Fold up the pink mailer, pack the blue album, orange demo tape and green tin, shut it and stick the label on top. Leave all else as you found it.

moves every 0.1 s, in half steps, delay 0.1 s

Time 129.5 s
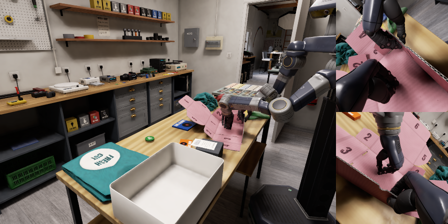C519 R623618544500600499407501537000t514539623i517550624m504551624r488552620l472550610e693593594 L598630539500600500452500412000t512459620i524453625m503452624r488449622l473447610e629571457

R498512500502498500500 L504510494t500500501 B501502493
R498512500500498500500t505527487i502484492l500499499 L501510490498496500500i501497501 B502503490
R500512498500498500500 L503510488498494500500 B502504488
R500512496502496500500 L503510488500494500500 B502505486
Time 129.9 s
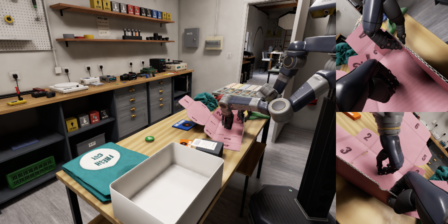C519 R623618544500600499407501537000t515539623i521550625m504551624r488552620l472550609e693593593 L598630539500600500452500412000t513458621i524452624m503451624r488449622l473447610e628572457

R497512492502494500500t503527488i497486493r500499500 L503510484500494500500m500497502 B503506484
R499512490500494500500 L503510482500494500500i500497501 B504506482
R499512488500494500500i495487494 L503510480498492498500 B504507480
R497512486500492500500 L503510480498492498500i500498501m499497502 B503507479
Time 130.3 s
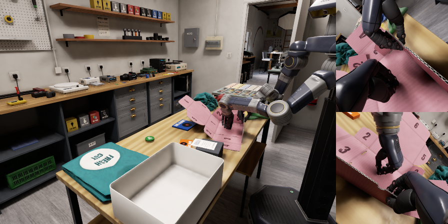C519 R623618545500600499407501538000t517538623i527550624m504551624r488551621l473550609e695593592 L598630539500600501452501412000t513458621i523452624m503452624r488449622l473447610e625574455

R497512486500492500500 L502510478500492500500 B503508478
R499512488500492502500i498484492m501494497r500498499l501498499 L504510478500492500500 B504508478
R499512488502492502500 L504510478498490500500 B504508478
R497512488502492500500 L502510478498490498500t499500500 B504507478
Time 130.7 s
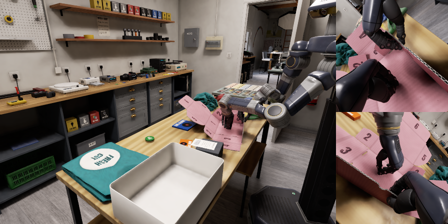C519 R623618544500600499407500537000t515539623i520551625m504552624r488552621l471551609e698593590 L598630539500600501452501412000t513458621i523452625m503452625r488449622l473447610e622576452

R499512488500492500500 L502510478498492498500 B504507478
R499512488500494500500 L504510478498492500500e510508475 B504507478
R499512490500494500500 L503510480500492500500 B504507479
R499512490500494500500 L503510482500492498500i500498501 B504507481
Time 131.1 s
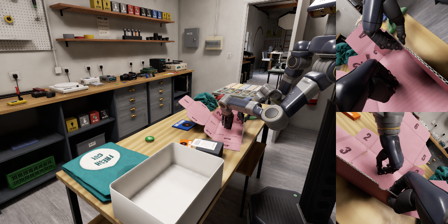C519 R623619544500600499407500537000t515539623i521551625m504552624r488552621l472551609e701593587 L598630539499600500452500412000t512458621i523453625m503452624r488449622l473447610e618578450

R499512492502494500500 L503510484498492500500 B503506483
R497512492502496500500 L503510484498494500500i500499501 B502505485
R500512494500496500500 L501510486t500499500 B502504487
R500512496 L503510490498496498500 B502504489
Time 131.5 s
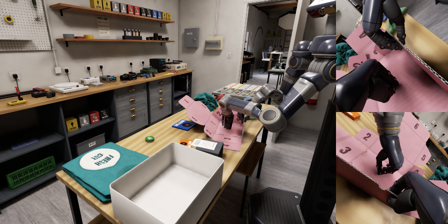C519 R623619544500600500407500537000t515539623i521551625m504552624r488552621l472551609e702594585 L598630539500600501452500412000t512458621i523452625m503452624r488449622l473447610e616580449

R500512498500498500500t503526488r500497499l503498499 L503510492 B502503491
R500512500 L502510494500498500500 B501502494
hold
R500512502l501499500
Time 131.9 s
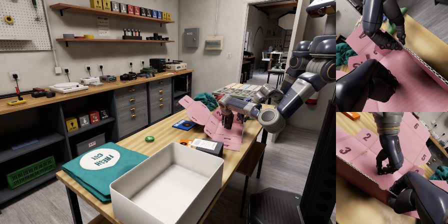C519 R623618544500600499407500537000t515539623i521551625m504552624r487552621l473551609e703593585 L598630539500600501452501412000t512458621i523452625m503452624r488449622l473447610e614581448

L502510500
hold
hold
L500464496498498500500t500501500r500499500l499500500
L499430492498494500500t499510502i501491503m499488504r500495501l498491501
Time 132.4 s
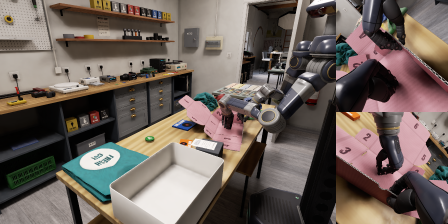C519 R623618544500600499407500537000t515539623i521551625m504552624r487552621l472552609e703593584 L598630539500600501452501412000t512458621i523452625m503452624r488449622l473447610e615581448

L497434484500482500500t499525502i500477503m499477502r498476501l498477502
L494458476500470498500t500532501i501470501m500469500r499468501l500474501
L492470475500464498500t501525500i499476499m501476499r500476499l501480499
L492472473500464500500t502513500i498484497m502486498r501487498l501489498e520508466
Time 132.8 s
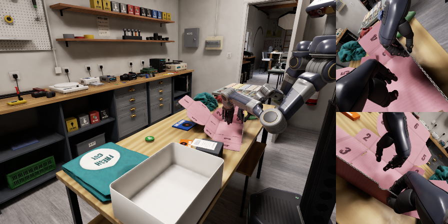C519 R623618544500600499407500537000t515539623i521551625m504552624r487552621l472552609e703594584 L597617536500600500464500407033t511479623i523432629m501429628r486428623l471427612e615580444

L492472471500464500500l501492498
L492470471500464500500i499496499
L492470473498464500500
L492472473498464498500t501500500
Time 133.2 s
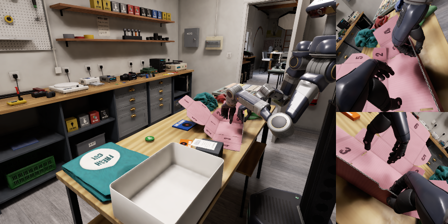C519 R623618544500600499407500537000t515539623i521551625m504552624r487552621l472552609e703594584 L595611530500600501491501400060t513492623i522417626m503415626r487416621l472414609e620583437

Rt503525489i498483492r501496498 L490472473500464498500t501499501
L490472471500464500500t501499501i499500499m501501499
L486476473498464500500t501499501
L478482474496464498500
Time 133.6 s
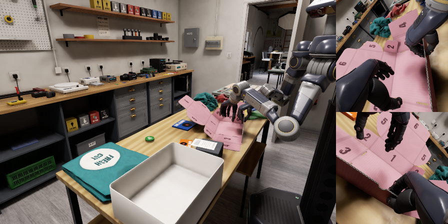C519 R623618544500600499407500537000t515539623i523551625m504552624r488552621l473552609e703594584 L593604523501600500519500402060t514491624i521416626m503415626r487415621l472413609e625585434

L466492474496464496500
L456500475496466496500e490490497
L450502478494466494500
L448502478494464494500
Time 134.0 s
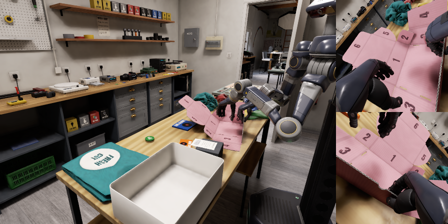C519 R623618544500600499407500538000t515539623i523551625m504551624r488552621l473551609e703593584 L586602518503600498545497411059t515491624i521416625m504416625r487415621l472413609e625585433

L450504478494464496500
L452504477496466496500
L452504477496466496500
L450502478494464494500
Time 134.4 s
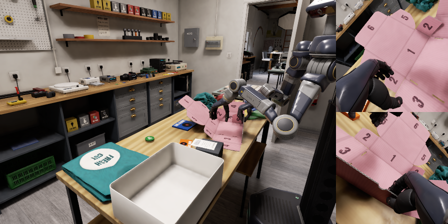C519 R623618544500600499407500538000t515539623i523550625m504551624r488551621l473551609e704593584 L575603513508600495567491426059t515491624i521416625m504416625r487415621l472413609e621583434

L448502476494464494500
L450504478494466496500
L454506477494466496500
L459514481496466496500
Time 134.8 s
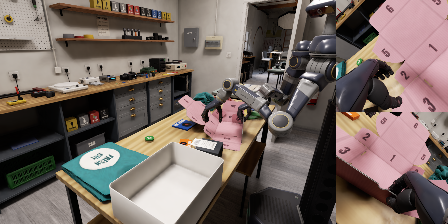C519 R623618544500600499407500538000t515539623i523550625m504551624r488551621l473551609e703593584 L563604508514599494584485448059t515491624i521416625m504416625r487415621l472413609e617580436

L471540486498478498500e500500504
Ri496482491l500498499 L485568493e516514499
L496584496e526524500
L502584504500500500500
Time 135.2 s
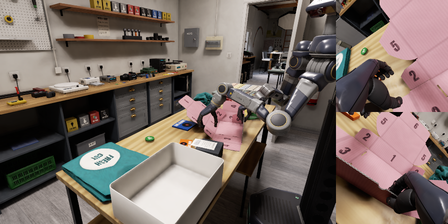C519 R623618544500600499407500538000t515539623i523550625m504551624r488551621l473551609e704593584 L557612505517598494591482462059t515491624i521416625m504416625r487415621l472413609e617580437

L510556521
L519524535
L528488520
L534464500500502502500
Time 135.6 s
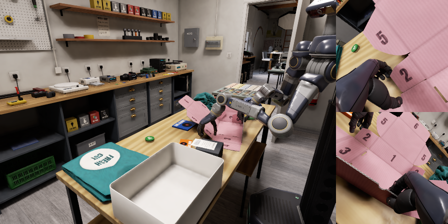C519 R623618544500600499407500537000t515539623i522550625m504551624r488551621l472551609e703593584 L558625508517598494591482462059t515491624i521416625m504416625r487415621l472413609e620584440

L531462490500512502500
L527472492500522502500
L526476494502526504500i501500501
L528476496502528504500
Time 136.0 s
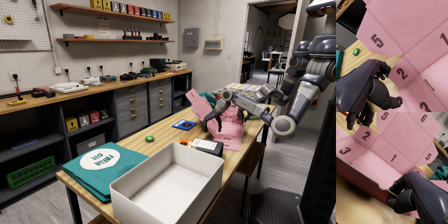C519 R623618544500600499407500537000t515539623i522550625m504551624r488551621l472551609e703593584 L565618507515599493588484455059t515491624i520416625m504416625r487415621l472413609e623585437

L539474507504522506500e515504485
L552474524504516506500
L551480538504508506500i500502500
L544488549
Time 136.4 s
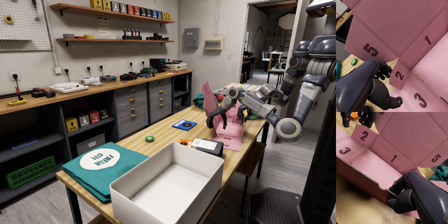C519 R623618544500600499407500537000t515539623i522551625m504551624r488551621l472551609e704593584 L573613509509599494580489441060t515491624i521414626m504416625r487415621l472413609e627587434

L534498560500492502500i501502500
L525506564500482500500
L517512563500478500500
Rt503525489i497481490l501499500 L508514554500478500500i501499499e477494540
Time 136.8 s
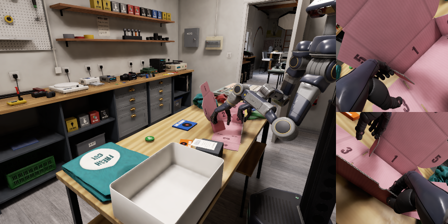C519 R623618544499600499407500538000t515539623i522551625m504551624r488551621l472551609e704593584 L580612521508600495583491445059t515491624i521417626m504416625r487415621l472413609e625588441

R502512502502500498500 L504510532e485494521
L501504510500496500500
Li500498500
hold
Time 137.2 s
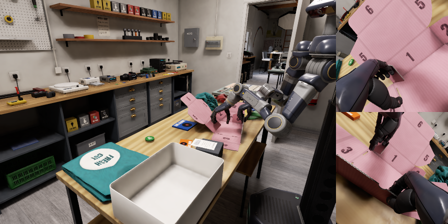C519 R623618544500600499407500537000t515539623i522551625m504551624r488551621l473550609e703593584 L582614528509600496588490454059t515491624i522417625m504416625r487415621l472413609e622586447

hold
hold
hold
L500502498
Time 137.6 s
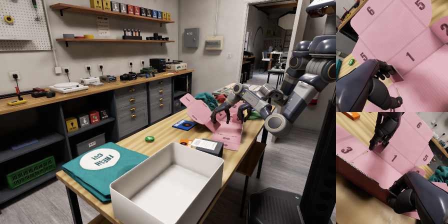C519 R623618544500600499407500537000t515539623i522551625m504551624r488551621l473550609e703593584 L582614528509600496588491454059t515491624i521416625m504416625r487415621l472413609e622586447

hold
Li499499501
hold
hold
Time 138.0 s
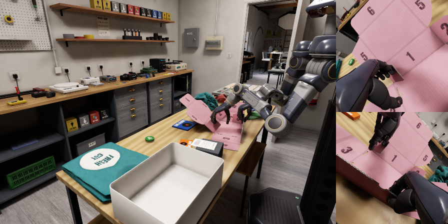C519 R623618544500600499407500537000t515539623i522551625m504551624r488551621l473550609e703593584 L581614528509600496588491454060t515491624i521415626m504416625r487415621l472413609e622587447

hold
L507460487t500493500i501505500m500507500r500508500l500508500
L516424473500502500500t500488500i501509499m500512500r500512500l500512500
L527436462502512502500i501510499m500512500r500512500l500512500
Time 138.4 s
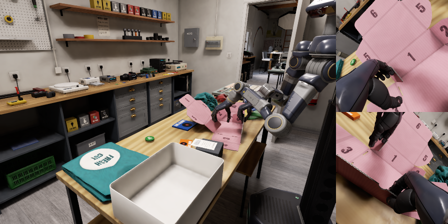C519 R623618544500600499407500537000t515539623i522551625m504551624r488551621l473550609e703593584 L582608526509600496588491454053t515488625i521418626m504419625r487419621l472418609e622586447

L539468457504524504500t500498500i500505500m499500500r500504500l500504500e531512456
L545490453504532504500t501490498i499506499m500502499r500504500l500504500
Ri498480489 L549498450504534504500t500498500i500502500m500503500
L550500448504534504500t500497500i500505500
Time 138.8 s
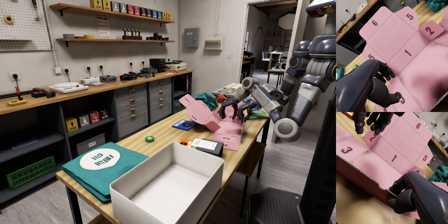C519 R623618544500600499407500537000t515539623i522551625m504551624r488551621l473550609e703594584 L590602516505600498578495438035t515477624i521427625m504426625r487428621l472427609e628588438

L549500450504534504500t500500501i500500501m500499500
R502512502i499481490 L549500450504534504500t501482496i500509499m500503499e586518472
L549500450504534504500t500499500i500502500m500501500e582508470
L548500448504534504500t501491498i500507499m500504500e575498460
